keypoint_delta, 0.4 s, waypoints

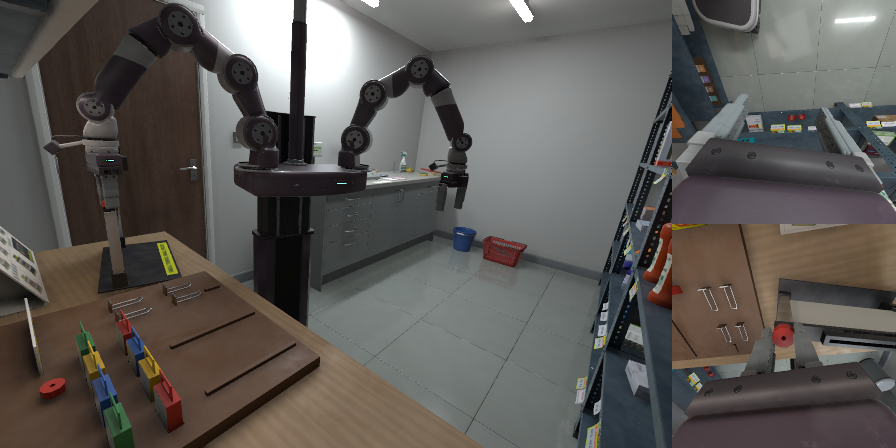R -561 196 749, 0 100 0, -78 0 63, 29. L 426 212 1066, 0 100 0, 84 0 55, 94. Base. Camera 438, 2 28 96, 100 -7 0

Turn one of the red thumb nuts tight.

R500500500513499490490500510 L500500500 B500500500
